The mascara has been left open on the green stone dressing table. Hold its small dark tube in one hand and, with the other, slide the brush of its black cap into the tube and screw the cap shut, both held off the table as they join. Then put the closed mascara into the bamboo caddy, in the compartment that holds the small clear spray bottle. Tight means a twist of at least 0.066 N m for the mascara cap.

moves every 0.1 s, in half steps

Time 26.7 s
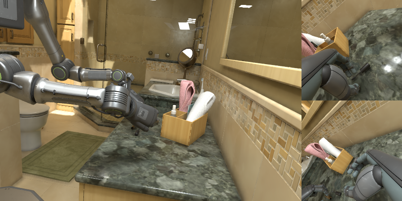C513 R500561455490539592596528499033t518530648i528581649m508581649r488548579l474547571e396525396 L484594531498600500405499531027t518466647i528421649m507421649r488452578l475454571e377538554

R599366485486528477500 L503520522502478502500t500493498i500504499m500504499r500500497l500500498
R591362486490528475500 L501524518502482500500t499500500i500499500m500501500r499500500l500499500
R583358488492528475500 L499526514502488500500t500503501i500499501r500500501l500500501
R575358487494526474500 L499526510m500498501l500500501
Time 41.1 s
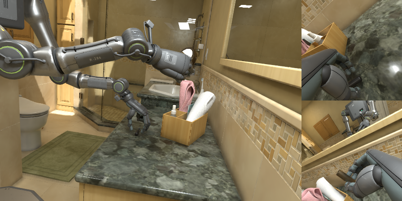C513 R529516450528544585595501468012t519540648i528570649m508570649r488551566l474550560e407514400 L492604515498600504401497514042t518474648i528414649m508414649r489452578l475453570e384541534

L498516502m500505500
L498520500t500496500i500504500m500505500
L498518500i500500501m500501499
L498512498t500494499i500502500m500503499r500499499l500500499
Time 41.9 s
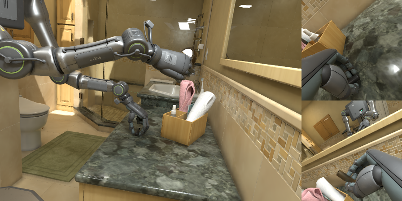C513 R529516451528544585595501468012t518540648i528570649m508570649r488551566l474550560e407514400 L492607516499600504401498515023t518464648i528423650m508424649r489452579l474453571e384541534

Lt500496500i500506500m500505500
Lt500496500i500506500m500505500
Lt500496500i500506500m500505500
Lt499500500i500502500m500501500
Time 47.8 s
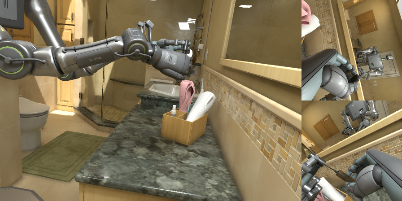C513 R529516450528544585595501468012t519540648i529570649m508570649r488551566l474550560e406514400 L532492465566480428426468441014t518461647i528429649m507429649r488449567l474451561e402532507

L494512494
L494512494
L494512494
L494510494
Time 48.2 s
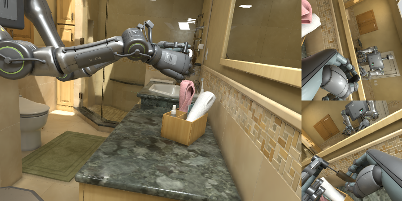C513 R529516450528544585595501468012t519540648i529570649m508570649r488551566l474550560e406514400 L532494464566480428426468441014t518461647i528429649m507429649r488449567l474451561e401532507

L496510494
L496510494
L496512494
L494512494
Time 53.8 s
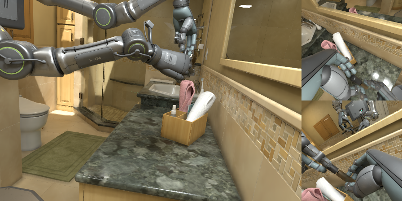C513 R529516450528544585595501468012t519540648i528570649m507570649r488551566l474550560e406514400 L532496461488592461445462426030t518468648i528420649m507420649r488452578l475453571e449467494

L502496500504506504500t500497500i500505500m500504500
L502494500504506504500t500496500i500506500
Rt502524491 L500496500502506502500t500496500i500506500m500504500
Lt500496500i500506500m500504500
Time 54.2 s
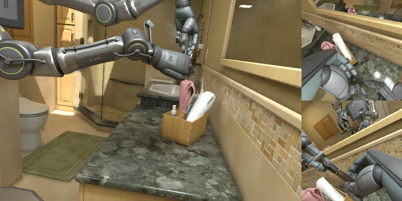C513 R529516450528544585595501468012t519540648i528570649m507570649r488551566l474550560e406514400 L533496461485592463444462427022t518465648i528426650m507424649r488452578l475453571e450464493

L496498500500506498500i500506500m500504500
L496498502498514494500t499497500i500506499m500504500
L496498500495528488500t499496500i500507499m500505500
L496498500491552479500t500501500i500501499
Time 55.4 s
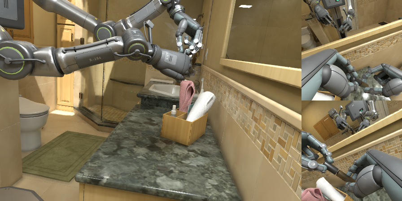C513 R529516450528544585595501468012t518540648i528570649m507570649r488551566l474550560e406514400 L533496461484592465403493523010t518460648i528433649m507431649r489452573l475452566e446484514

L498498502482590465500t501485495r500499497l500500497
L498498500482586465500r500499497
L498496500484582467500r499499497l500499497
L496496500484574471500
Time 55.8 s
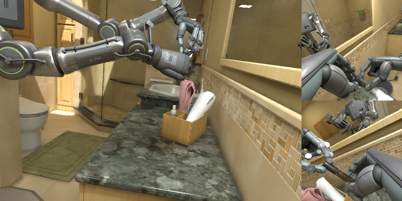C513 R529516451528544585595501468012t518540648i528570649m507570649r488551566l474550560e406514400 L533497461485592464427514567010t518460648i528433649m507431649r488451569l475452562e448480520

L496496500486566473500m500506497r499499498
L496496498487558477500r500498499l500499499
L496496500491546481500
L494496500495534486500t500488497i499506498m500504498r500499499
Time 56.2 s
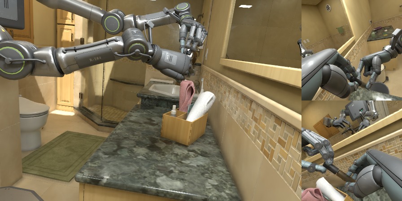C513 R530516451528544585595501468012t518540648i528570649m507570649r488551566l474550560e406514400 L533497461485592463453526585010t518460648i528433649m508431648r488450567l474451561e452468519

L492496499497522490500t500496499i500502499m500502499r500501500
Lt500501500i500499500m499500500l500501501
L492496499500506498500m500499500
Li499499500
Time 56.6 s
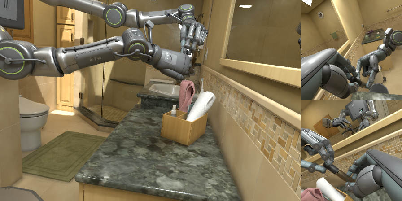C513 R529516450528544585595501468012t518540648i528570649m507570649r488551566l474550560e406514400 L534497461485592463466530589013t518462648i529432649m507430649r488451567l474451561e453462517

L492496497502496502500t500501500i500499500m500499500
L490496497504484506500t500503500i500497500m500497500
L490498497505470512500t500506500i500491500m500493500r500501502l501500502
L492496499507456516500m500494500r500501504l501501504
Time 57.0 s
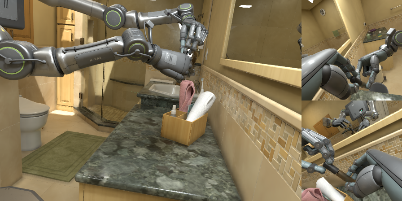C513 R530516450528544585595501468012t518540648i528570649m507570649r488551566l474550560e406514400 L534496461484592464462528588018t518464648i528430649m507428649r488451567l474451561e452466518

L494498500509444521500t500502500r500501504
L494496500510436525500t500499500r500501507l501502506
L494496498510428527500
L494496498512422531500r500500505l501501504
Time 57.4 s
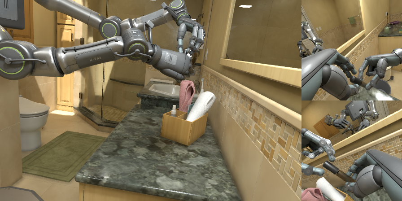C513 R529516451528544585595501469012t518540648i528570649m507570649r488551566l474550560e406514400 L533497461484592464430516570027t518467648i528422649m507423649r488453576l475454568e448479521

L494498496514416533500
L496498498516410535500r500500502l500500501
L498496498516406535500
L496496498518400537500
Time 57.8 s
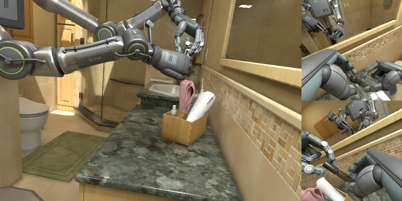C513 R529516450528544585595501469012t518540648i528570649m507570649r488551566l474550560e406514400 L533497461484592463406498535026t518467648i528422649m507423649r488452578l475454570e445485516

L496496498519396541500
L496496496519392543500
L496496496521390544500
L496496498521396542500
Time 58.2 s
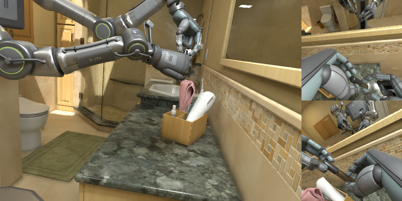C513 R529516450528544585595501468012t518540648i528570649m507570649r488551566l474550560e406514400 L533497461485591462409472470026t518467648i528422649m507423649r488452578l475454570e446480504

L496496500519404539500
L494496500518416535500
Rt501523491 L494496502514432527500
L492496499511452519500
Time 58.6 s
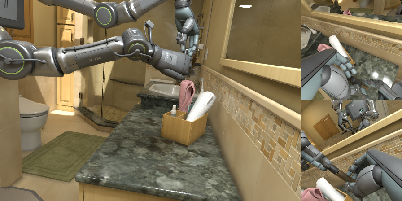C513 R529516450528544585595501468012t518540648i528570649m507570649r488551566l474550560e406514400 L533496461485591463442461429026t518467648i528422649m507423649r488452578l475454570e450464494

L492498501507472511500
hold
L494498502
hold
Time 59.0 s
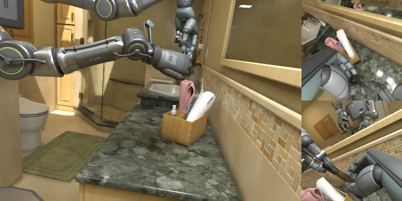C513 R529516450528544585595501468012t517540648i528570649m507570649r488551566l474550560e406514400 L533497461485592464453461421026t518467648i528422649m507423649r488452578l475454570e450459491

hold
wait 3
L494498502
hold
hold
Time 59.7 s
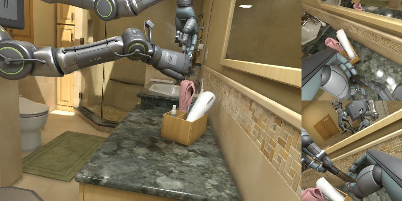C513 R529516450528544585595501468012t517540648i528570649m507570649r488551566l474550560e406514400 L533497461485592464453461421026t518467648i528422649m507423649r488452578l475454570e450459491

hold
L492498501498500496500t500497500i500503500m500502500
L490498501496500494500t500495500i500505500m500504500
L490498501t500495500i500505500
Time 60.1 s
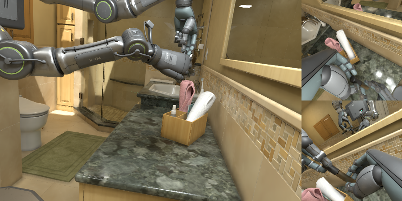C513 R529516450528544585595501468012t517540648i528570649m507570649r488551566l474550560e406514400 L533497461487592463452461421020t518463648i528426649m507425649r488452578l475454570e450461492

L492498501496502496500t500495500i500506500m500504500
Rt503524492 Lt500496500i500505500m500504500
L494498502498506498500t500496500i500506500m500504500
L494498502498514494500t500501500i500501500m500504501
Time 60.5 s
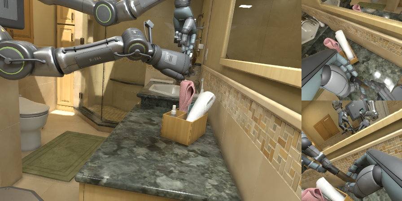C513 R529516450528544585595501468012t517540648i528569649m507570649r488551566l474550560e406514400 L532496461488592462450461423013t518461649i529430650m507430649r488452578l475454570e449464493

L494498502497528490500m500505500
L496498500493548480500t500494499i499505499m500501500
L496498500490568471500t500487497i499507498m500501498r500499498l500499498
L496500500488584465500t501483495i498509497m500503497r500500496l501499497
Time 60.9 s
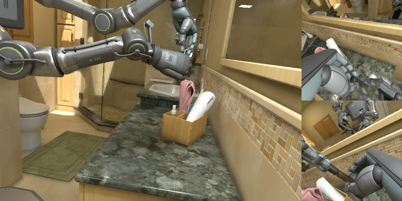C513 R529516450528544585595501468012t517539648i528569649m507570649r488551566l474550560e406514400 L532496461487592462427466441011t518460648i529431650m507431649r488452577l474453569e448473497

L496500500486590463500t501484495i498509497m500505497l501499497
L496498500487592461500t502483494i498510496m500506497r500500497l501499497
L496498500485592461500i498511496m499507497r500500497l501499497
L496498500485594461500r500500497l500499497
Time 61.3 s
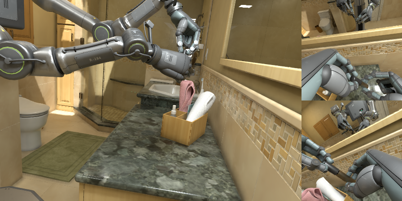C513 R529516450528544585595501468012t518539648i528569649m507570649r488551566l474550560e406514400 L532497461487592463402481488010t518459648i529431650m507431648r489452573l475452565e445484507

L496498500485594461500r500500497l500500497
L496498500485594461500r500499497l500500497
L496498500485592461500r500499497l500499497
L496498500484590463500
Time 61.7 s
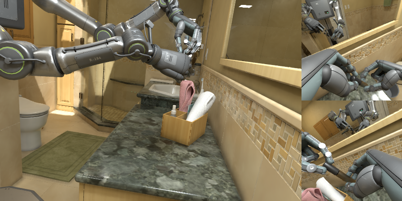C513 R529516450528544585595501468012t517539648i528569649m507570649r488551566l474550560e406514400 L532497461487592463409503541009t518459648i529431650m507431648r489451569l475451562e444487518

L496498500484586463500r499499498
L498498500484584465500
L498496500486580467500
L498496500488572469500m500506498r500498499l500499499
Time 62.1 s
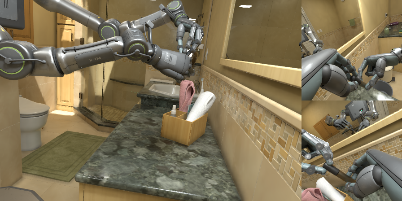C513 R529516451528544585595501468012t517539648i528569649m507570649r488551566l474550560e406514400 L532497461487592463439523576009t518459648i529431650m507431648r488451568l474451561e447481522

L496496498490564473500
Rt504524491m499490495 L496498498491554477500
L494496498493542482500
L494496500495528488500t501491497i498506498m500503498
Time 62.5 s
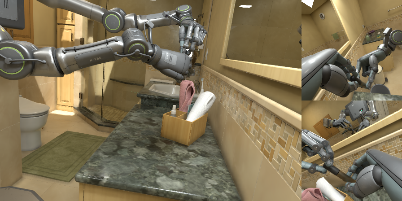C513 R530516450528544585595501468012t518539648i528569649m507570649r488551566l474550560e406514400 L533497461487592462468533589010t518459648i529431650m507431649r488449567l474450560e452468519

L492496499499516492500t500499500i500501500m500501500
L492496499500508496500t500501500i500499500m500499500
L492496497500506498500
L492498497500500500500i500499500m500499500
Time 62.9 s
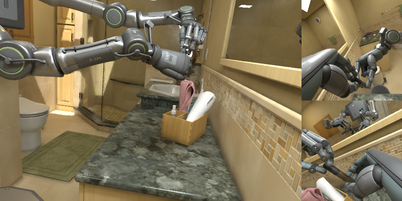C513 R529516451528544585595501468012t518539648i528569649m507569649r488551566l474550560e406514400 L533497461487592462474534590013t518461648i529429650m507430649r488449567l474450560e453462518

L490496497502492504500t500501500i500499500m500498500
L490498499503478508500t500504500i500495500m500495500
L490496499505464514500t500507499i500490499m500491500r500503503l500502504
L492498499507452518500t500505499i499494499m501493500r500502508l500502503
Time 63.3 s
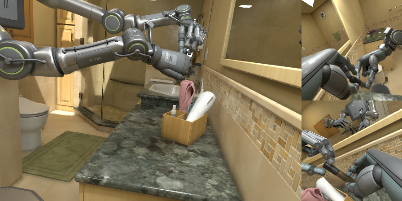C513 R529516450528544585595501468012t518539648i528569649m507569649r488551566l474550560e406514400 L532497461487592462461530587025t518466648i529422649m507423649r488451569l474451562e452469520

L494496500507442522500t500502500m501497500r500500506l501502507
L494496498508434527500i499501500r500500503l501501503
L494496498510426531500r500500502
L494496498510420533500r500500502l500500502
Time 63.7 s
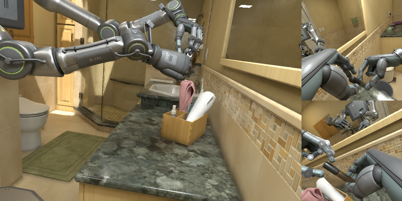C513 R529516451528544585595501469012t518539648i528569649m507569649r488551566l474550560e406514400 L532497461487592462432520571027t518467648i528422649m508422649r488451574l474453566e447482522

L496496498512416535500r500500502
L496496498512412535500r500500502
L498494498514408537500r500500502l500500502
L496496498513400541500r500501502
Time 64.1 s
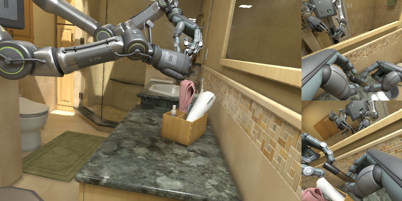C513 R529516451528544585595501469012t518539648i528569649m507569649r488551566l474550560e406514400 L532497461487591462405500531027t518466648i528422649m508422649r488451577l474453569e444488518

L498496498515394543500
L496496498517390545500r500501501l501500501
L496496498519390545500
L496496498519392545500l501501501
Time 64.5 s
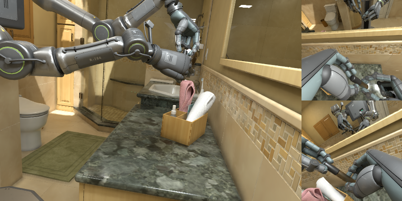C513 R529516450528544585595501468012t518539648i528569649m507569649r488551566l474550560e406514400 L532497461487591461407475472027t518466648i528422649m508422649r488452578l475453570e445483506

L496496498517396543500
L494496498516412537500
L494496500512434529500
L494496500509460519500
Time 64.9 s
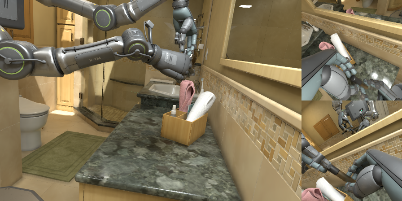C513 R529516450528544585595501468012t518539648i528569649m507569649r488551566l474550560e406514400 L532497461488591461441462429027t518466648i528422649m508422649r489452578l475454571e449469495

L494496502505480508500
hold
hold
hold
L500498500500502500500
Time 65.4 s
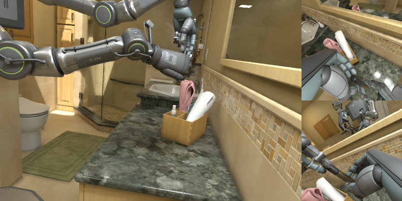C513 R529516450528544585595501468012t518539648i528569649m507569649r488551566l474550560e406514400 L532497461488592462449461423027t518466648i528422649m508422649r489452578l475454571e449465493

L502498500498504502500t500496500i500504500m500504500
hold
L500496500498504500500t500496500i500505500m500504500
Lt500496500i500505500m500504500
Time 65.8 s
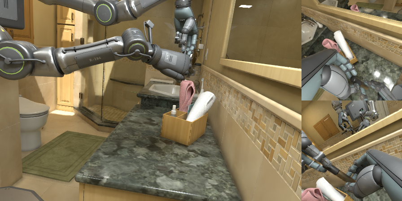C513 R529516450528544585595501468012t518539648i528569649m507569649r488551566l474550560e406514400 L533497461486591461448460424019t518463648i528426649m508426649r489452578l475454571e450464493

L496498500498508496500t500496500i500505500m500504500
Rt503524491m500491496 L496498502497528488500t500496500i500505500m500504500
L496498502493552478500t500501500i500500499m500504500
L496498502490572469500t500495498i499502499m500501499
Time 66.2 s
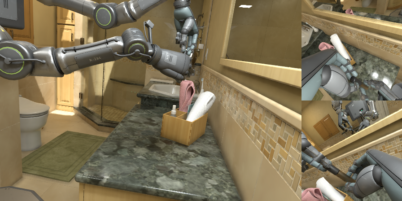C513 R529516450528544585595501468012t518539648i528569649m507569649r488551566l474550560e406514400 L533496461486591462437462432013t518461648i528430649m508430649r489452578l475454571e449469496

L496498502486582467500t500488496i499505498m499503498r500500497l500500497
L496498500486586465500t501482494i499508498m499505497r500500496l501500497
L496498500484586463500m500506497l501500497
L496498500484588463500t501485495r500500496l501499497
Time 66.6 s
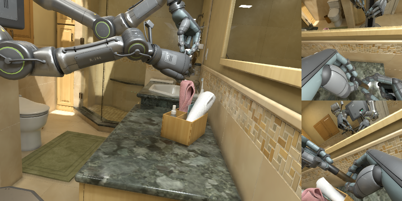C513 R529516450528544585595501468012t518539648i528569649m508569649r488551566l474550560e406514400 L533497461486591462408474472010t519458647i529431649m507430648r489452575l475454568e446481505

L496498500484588463500l501499497
L496496502484588463500r500500497l500500497
L496496502484588463500r500499497l500500497
L496496500482588463500
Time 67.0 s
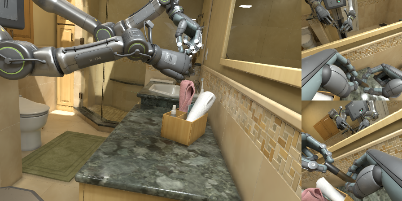C513 R529516450528544585595501468012t518539648i528569649m508569649r488551566l474550560e406514400 L533497461486592463403493522010t519459647i529431649m508429648r489452571l475453564e445486515

L496498500502488504500r499499497l500499498
hold
hold
Lm499507497r500499498l500499499
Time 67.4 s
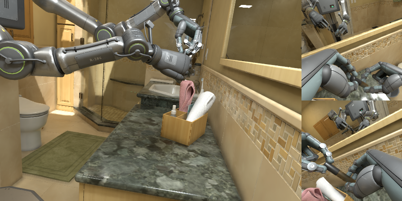C513 R530516451528544585595501468012t518539648i528569649m508569649r488551566l474550560e406514400 L533497461486592462403494522010t518459647i529431649m508429648r488452568l475452562e445486515

hold
L498498500500500500500
L498498500497522492500r500498499l500499499
L498498500493544484500
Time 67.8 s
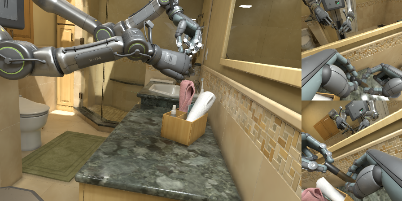C513 R529516450528544585595501469012t518539648i528569649m508569649r488551566l474550560e406514400 L533497461486592462402493519010t518458647i529431649m507429648r488450567l474451561e445486515

L496498500492562475500
L496496500490568471500
L498496500488566473500
L498496500488560475500
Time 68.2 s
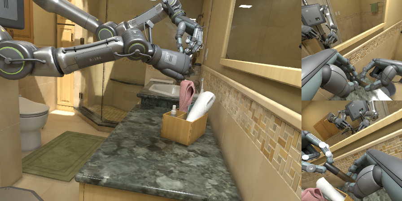C513 R529516450528544585595501468012t518539648i528569649m508569649r488551566l474550560e406514400 L533497461485592463413505548010t518458647i529431649m507430648r488449566l474450560e446484520

L496496500489556477500
L496496500491552477500
L496496498491552477500
Rm500492497 L496496498491550479500t499486496i498508497m500506498
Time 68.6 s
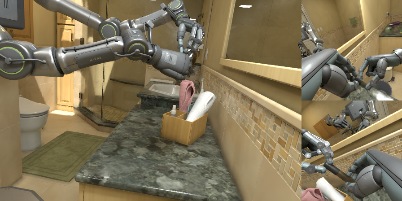C513 R530516451528544585595501468012t518539648i528569649m508569649r488551566l474550560e406514400 L533497461486592463434519572010t520458647i529431649m507430648r488449566l474450560e448479521

L496496500491548479500
L496496500491546481500
L496496500493536485500
L494496498497522492500
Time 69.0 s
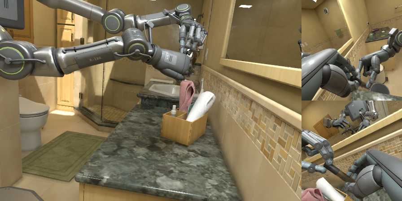C513 R530516450528544585595501468012t519539648i528569649m508569649r488551566l474550560e406514400 L533497461485591462460529587010t521458648i528431649m507431648r488449566l474450560e452468519

Lt496489496i498508497m500503498
L492496497500504498500t495490497i498507498m500502499
Lt495489496i498508497
R496498498500500500500 L492498499500500500500t495488496m501503499
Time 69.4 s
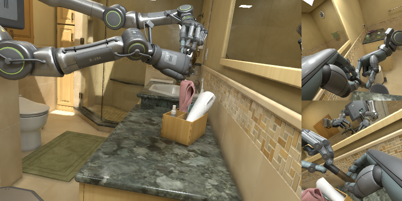C513 R529516450528544585595501468012t519539648i528569649m508569649r488551566l474550560e406515400 L533497461485592462465531588010t521458648i528430649m507431648r488449566l474450560e453464518

L492498499
Lt495488496
hold
R496496500t501524491m499493497
R498496500500494502500 Lt494486495i499509497m500504498
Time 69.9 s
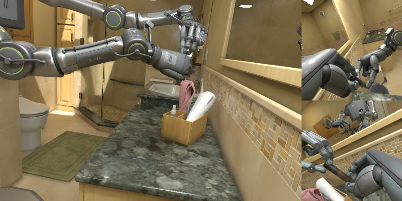C513 R529516450529544585595501468012t519539648i528569649m508569649r488551566l474550560e406515400 L533497461485591462464530588010t520458648i528430649m507431648r488449566l474450560e453465518

R500498498502488504500
R502498496503480508500
R502498496505476510500 Lm500505498
R502496496503478508500
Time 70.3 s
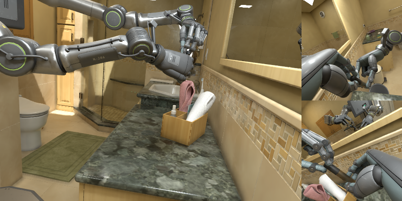C513 R530517451520543588597505476012t518539648i528569649m508569649r488551566l474550560e410511397 L533497461485591462464530588010t519458647i529430649m507430648r488449566l474450560e453465518

hold
hold
hold
R494496500500498500500
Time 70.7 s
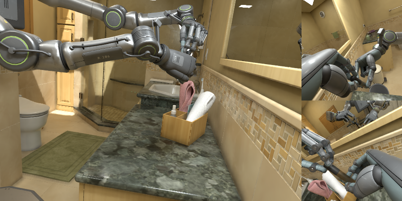C513 R530516450514543589598507482012t518539648i528569649m508569648r488551566l474550560e412508395 L533497461485591462464530588010t519458647i529430649m507431648r488449566l474450560e453465518

R496498500
hold
hold
Rt501519494i498491497m500495498
